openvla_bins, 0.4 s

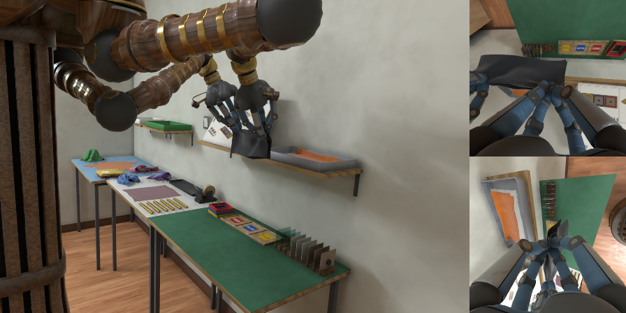R 98 -85 1068, 30 82 50, -94 18 27, 1, tips 0 -8 179, 17 3 179, 2 13 180, -11 0 179. L 3 -117 1205, 43 85 29, -89 34 31, 0, tips 0 8 181, 11 1 184, -6 -9 183, -17 0 173. Base. Camera 627, 5 -98 -17

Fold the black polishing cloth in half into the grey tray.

169 104 110 131 128 123 0 128 128 128 128 128 128 128 128 128 128 128 128 168 105 111 131 129 123 0 128 124 125 122 128 123 128 134 124 132 128 125 128 128 128
